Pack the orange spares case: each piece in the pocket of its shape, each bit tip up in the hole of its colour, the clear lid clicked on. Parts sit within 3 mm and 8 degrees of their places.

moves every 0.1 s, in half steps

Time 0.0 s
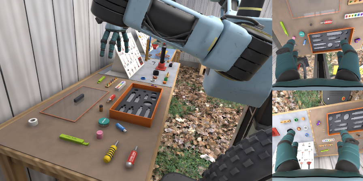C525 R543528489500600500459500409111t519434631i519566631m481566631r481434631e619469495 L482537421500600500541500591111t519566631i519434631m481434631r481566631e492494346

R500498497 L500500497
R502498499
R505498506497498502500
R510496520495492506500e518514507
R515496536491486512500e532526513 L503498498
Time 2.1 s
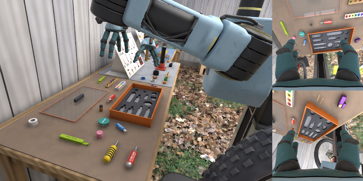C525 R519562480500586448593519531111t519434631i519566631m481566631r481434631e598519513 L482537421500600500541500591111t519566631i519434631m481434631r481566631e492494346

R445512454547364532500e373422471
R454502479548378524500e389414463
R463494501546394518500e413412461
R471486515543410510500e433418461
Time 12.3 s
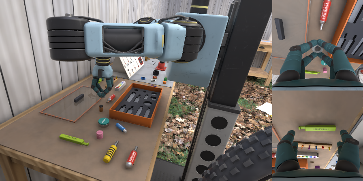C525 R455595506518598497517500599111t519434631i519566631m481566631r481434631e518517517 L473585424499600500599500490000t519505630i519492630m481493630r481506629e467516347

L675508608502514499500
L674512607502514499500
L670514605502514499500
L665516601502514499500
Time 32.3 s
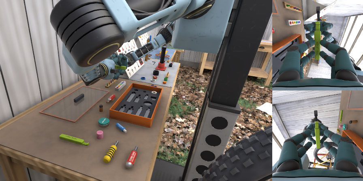C525 R480560452473490404506599488035t519474631i519526631m481526631r481475631e555526528 L483558437532517593502402518011t518513631i519486631m481486631r481513631e483508323

R508508524530490487500t500471500i500529500m500529500r500471500 L551510471478542544500
R508516524543488480500t500465500i500536500m500536500r500463500 L562518466472552556500e468432514
R509522526552486476500t500476500i500528499m500527500r500473500 L570526460467560565500
R510530530561484471500t500485499i500518498m500518499r500482499 L573534454463568573500
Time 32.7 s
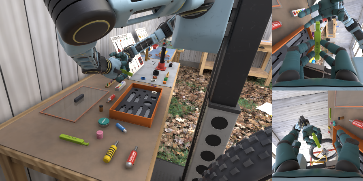C525 R481564456480513403516598510106t519438632i519561632m481561632r481439632e554519533 L492562431546541579535410526011t518513631i519486631m481486631r481513631e479500324

R511536534570482470500i500508499 L571542448459574579500e452408549
R512540539576480468500e449414519 L569548445457578583500e453420563
R512542546579480465500e439412509 L564552442456578584500e456436571
R514546552582478463500e426412496 L556556442457578583500e459464579
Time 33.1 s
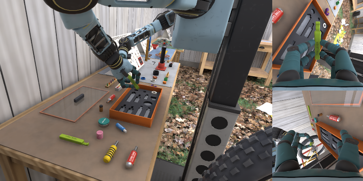C525 R483571461495550414529583547111t519434631i519566631m481566631r481434631e548507536 L503570422547575547577439519011t518513631i519486631m481486631r481513631e473488332

R517548555584478461500e446438491 L548560444457576583500e463498581
R518552559585478463500e415428471 L540562450460572580500e469530584
R516552561583478464500 L533560457465566577500e471542597
R514552562580480467500 L526558468471558567500
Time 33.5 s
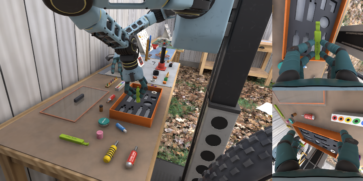C525 R486580471516580442535550579111t519434631i519566631m481566631r481434631e537497533 L509580414524596514597476494011t518513631i519486631m481486631r481513631e468489344

R513550563574480469500 L521556474475550557500
R513548560567482472500 L517552482481538545500
R511544554559484475500 L513548488485528534500
R511538544547486479500 L510542493493518520500
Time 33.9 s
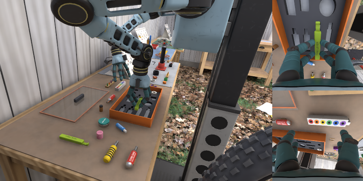C525 R488588481533591474533515593111t519434631i519566631m481566631r481434631e526492525 L511589411503600501597498475011t518513631i519486631m481486631r481513631e465495359

R510532533538490484500e465520461 L506538495496510511500
R507526520524492489500 L505528496
R504518509 L503520498
R505512504
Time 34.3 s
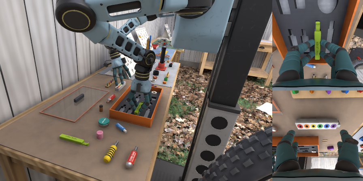C525 R489592485539591487529501596111t519434631i519566631m481566631r481434631e521494520 L511593410500600500596500472011t518513631i519486631m481486631r481513631e466499363

L503506500
R503502500
hold
L502500499
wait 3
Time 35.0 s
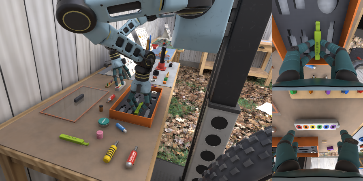C525 R489592485539591488529500596111t519434631i519566631m481566631r481434631e521495520 L511594410500600500596500472011t518513631i519486631m481486631r481513631e466500363

hold
R502498499 L500500497
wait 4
L502502499
L503506498500498500500
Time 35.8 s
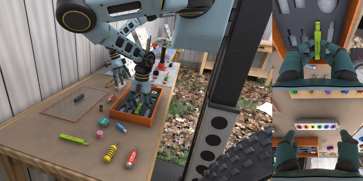C525 R489592485539591488529500596111t519434631i519566631m481566631r481434631e521495520 L511594410500600500596500472011t518513631i519486631m481486631r481513631e466500363

L504512499
L503516500e505520494
L503516500e506524488
L502514499t500493498e508526484
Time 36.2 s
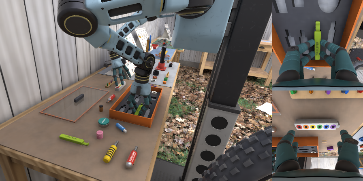C525 R489592485539591488529500596111t519434631i519566631m481566631r481434631e521495520 L511596410500600500596500473011t518513631i519486631m481486631r481513631e466502363

Le506518488
hold
hold
hold
L500500500498500501500t500495498i500510496m500510496r500490496
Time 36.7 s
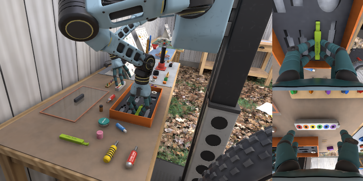C525 R489592485539591488529500596111t519434631i519566631m481566631r481434631e521495520 L511597410500600500596500473011t518513631i519486631m481486631r481513631e467504361

Lt500498500i500503499m500504499r500497499
Lt500501500i500499500m500499500r500501500
L500498500500500500500t500503500i500497500m500497500r500503500
Lt500504500i500496500m500496500r500503500
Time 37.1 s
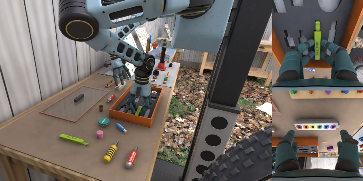C525 R489592485539591488529500596111t519434631i519566631m481566631r481434631e521495520 L511597410499600499596500473014t518515631i519484631m481484631r481515632e467504362

L502496499
L500484497t500502500i500499500m500499500r500503500
L497470492
L485450476
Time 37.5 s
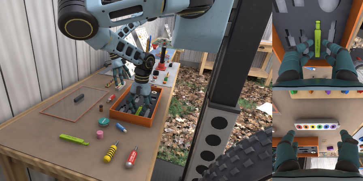C525 R489592485539591488529500596111t519434631i519566631m481566631r481434631e521495520 L511595410500600499596500473020t518518631i519482631m481482631r481518631e467503361

L473440455e500454420
L457444430e518464368
L446460406t500505500i500495500m500495500r500505500e545478325
L437476384500502500500e581486296
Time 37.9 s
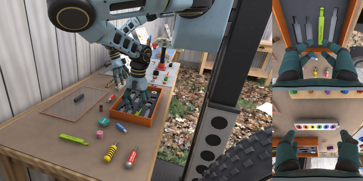C525 R489592485539591488529500596111t519434631i519566631m481566631r481434631e521495520 L505587401500600500596500473021t518519631i519481631m481481631r481519631e468497345

L434490367i500495500m500495500e617490290
L437502354t500502500e648488302
L444510344e666478329
L453520339
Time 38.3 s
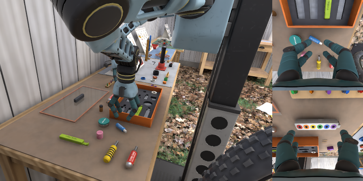C525 R489592485539591488529500596111t519434631i519566631m481566631r481434631e521495520 L496586381501600501596500472030t518523631i519477631m481477631r481523632e488496314

L463526342
L471530356498502501500
L480530375
L488524401
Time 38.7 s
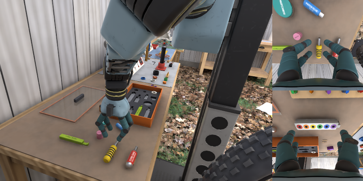C525 R489592485539591488529500596111t519434631i519566631m481566631r481434631e521495520 L490591358500600500596500472030t518523631i519476631m481476631r481523632e509490300

L494518429
L497510457
hold
L501502492
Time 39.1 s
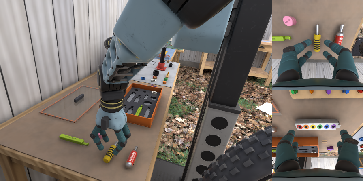C525 R489592485539591488529500596111t519434631i519566631m481566631r481434631e521495520 L489593349500600500596500471030t518523631i519476631m481476631r481523632e515487298

hold
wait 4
L502498503
hold
L502498503
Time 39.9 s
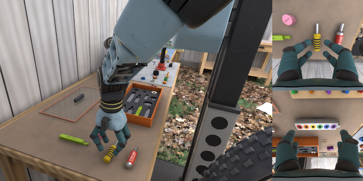C525 R489592485539591488529500596111t519434631i519566631m481566631r481434631e521495520 L489593349500600500596500472030t518523631i519476631m481476631r481523632e515487298

hold
hold
L502506503
L502516503
L501528504501502502500
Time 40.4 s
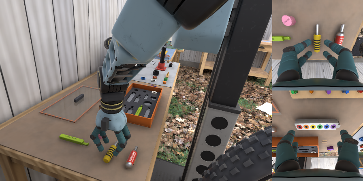C525 R489592485539591488529500596111t519434631i519566631m481566631r481434631e521495520 L489595350500600500596500472030t518523631i519476631m481476631r481523632e514488299

L501538504t500495500i500505500m500505500r500494500
L501538504
L502532503t500495500i500505500m500505500r500494500
L503520500t500494500i500505500m500505500r500494500
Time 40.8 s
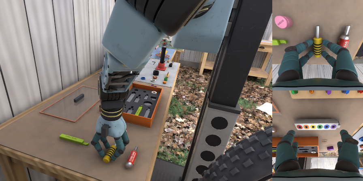C525 R489592485539591488529500596111t519434631i519566631m481566631r481434631e521495520 L489600350500600500596500471021t518518631i519481631m481481631r481518632e509490300

L503510500t500495500i500505500m500505500r500494500
Lt500497500i500501500m500501500r500499500
L502500503t500497499i500506498m500506498r500494498
L503496510t500494497i500511496m500511496r500489495
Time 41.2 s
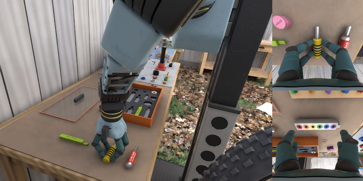C525 R489592485539591488529500596111t519434631i519566631m481566631r481434631e521495520 L489601350500600501596501471018t518516632i519482632m481482632r481517632e509490301

L505488524t500491496i500515494m500515494r500485494
L508474547r500486494
L512462572t500492497
L517450598
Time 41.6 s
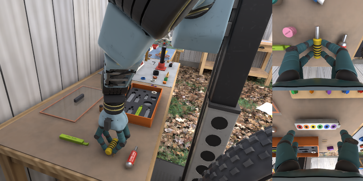C525 R489592485539591488529500596111t519434631i519566631m481566631r481434631e521495520 L490597357500600500596501471016t518515631i519483631m481483631r481515631e507491302

L521446620
L525444639
L529448654
L533456666500498500500
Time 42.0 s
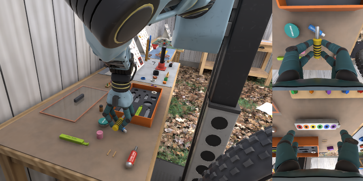C525 R489592485539591488529500596111t519434631i519566631m481566631r481434631e521495520 L493589378500600500596500471016t518515631i519483631m481483631r481515631e494496309

L538468672
L543484679
L547498681
L549510677
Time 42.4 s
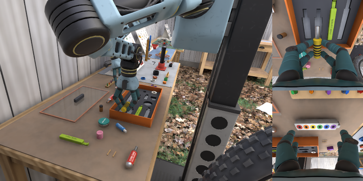C525 R489592485539591488529500596111t519434631i519566631m481566631r481434631e521495520 L499587405499600499596500472016t518515631i519483631m481483631r481515631e476507333

L552516671
L551520660503498500500
L548522647
L543522626
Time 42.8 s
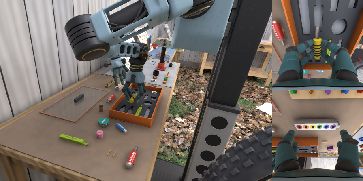C525 R489592485539591488529500596111t519434631i519566631m481566631r481434631e521495520 L506591429499600499596500473016t518515631i519483631m481483631r481515631e472517360

L535520606
L528516579
L520512555
L511508532
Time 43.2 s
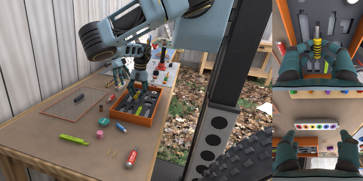C525 R489592485539591488529500596111t519434631i519566631m481566631r481434631e521495520 L510593442499600500596501473016t518515631i519483631m481483631r481515631e475521375

L506504515
hold
hold
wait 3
L499500496
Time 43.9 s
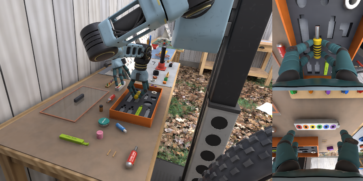C525 R489592485539591488529500596111t519434631i519566631m481566631r481434631e521495520 L510593443499600500596501473016t518515631i519483631m481483631r481515631e476522377

L498500494
hold
hold
hold
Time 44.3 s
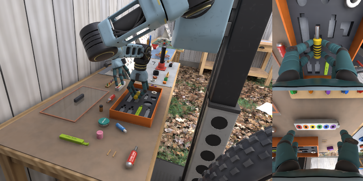C525 R489592485539591488529500596111t519434631i519566631m481566631r481434631e521495520 L510594443499600500596501473016t518515631i519483631m481483631r481515631e476522376

hold
L503502500
L504506499502498499500
L504512499
L504516499
L502518499
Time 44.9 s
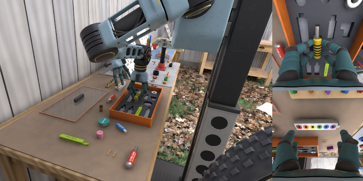C525 R489592485539591488529500596111t519434631i519566631m481566631r481434631e521495520 L510595443500600501596500473016t518515631i519483631m481483631r481515631e476522376

L502516499
hold
hold
hold
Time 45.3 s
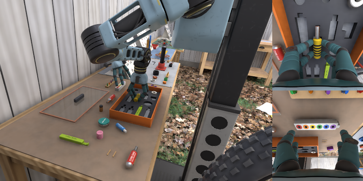C525 R489592485539591488529500596111t519434631i519566631m481566631r481434631e521495520 L510597443500600501596500473016t518515631i519483631m481483631r481515631e477523376

hold
hold
Rt500495498i500505498m500505498r500495498
Rt500485493i500514493m500514493r500485493
Rt500477486i500523486m500523486r500477486
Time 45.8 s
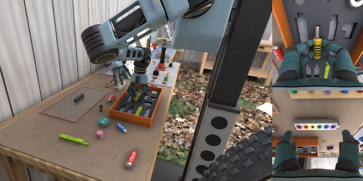C525 R489592485539591488529500596111t519425627i519573628m481573628r481426628e521495520 L510597443500600501596500473016t518515631i519483631m481483631r481515631e477523376

Rt500477484i500524483m500524483r500476483
hold
hold
hold
